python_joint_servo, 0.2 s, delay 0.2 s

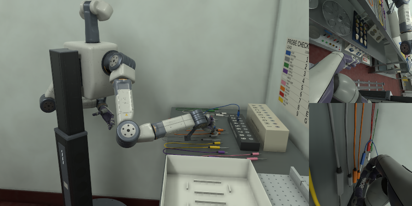R joints -30 33 41 106 89 -51 -118, 416 -533 29, 73 -38 -57, 46 89 0, 11, tips 18 28 107, 18 66 108, 7 43 74, -10 40 66, -21 39 59. L joints -35 16 -11 125 79 -93 18, 99 27 14, -83 -56 -4, -51 73 46, 96, tips 15 12 123, 21 -106 124, 4 -106 125, -13 -107 122, -28 -104 102. Torso joints 769. Base. Camera -656 -1246 591, 64 70 -31, 74 -67 1
right.servo_j([-0.526, 0.584, 0.719, 1.853, 1.547, -0.883, -2.065])
right.gripper.move(0.011)
right.move_thumb(0.018, 0.028, 0.107)
right.move_index(0.018, 0.066, 0.108)
right.move_middle(0.007, 0.043, 0.074)
right.move_ring(-0.010, 0.040, 0.066)
right.move_little(-0.021, 0.039, 0.059)
left.servo_j([-0.603, 0.282, -0.200, 2.180, 1.373, -1.619, 0.310])
left.gripper.move(0.096)
left.move_thumb(0.015, 0.012, 0.123)
left.move_index(0.021, -0.106, 0.124)
left.move_middle(0.004, -0.106, 0.125)
left.move_ring(-0.013, -0.107, 0.122)
left.move_little(-0.028, -0.104, 0.102)
torso.move(0.769)
base.move(0.000, 0.000, 0.000)

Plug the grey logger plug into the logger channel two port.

right.servo_j([-0.498, 0.559, 0.680, 1.799, 1.543, -0.858, -2.123])
right.move_index(0.018, 0.067, 0.108)
